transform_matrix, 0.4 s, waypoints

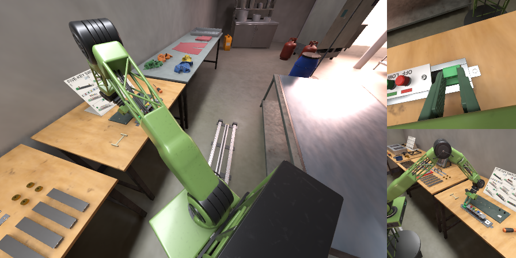R 785 -42 32, -59 -34 -73, -49 87 -1, 23. Base. Camera -2 141 676, 50 -46 -74, -68 -74 0
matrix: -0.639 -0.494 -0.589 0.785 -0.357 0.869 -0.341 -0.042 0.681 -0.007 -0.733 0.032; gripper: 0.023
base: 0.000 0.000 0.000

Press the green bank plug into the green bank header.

matrix: -0.642 -0.494 -0.586 0.784 -0.360 0.869 -0.339 -0.042 0.677 -0.006 -0.736 0.027; gripper: 0.014
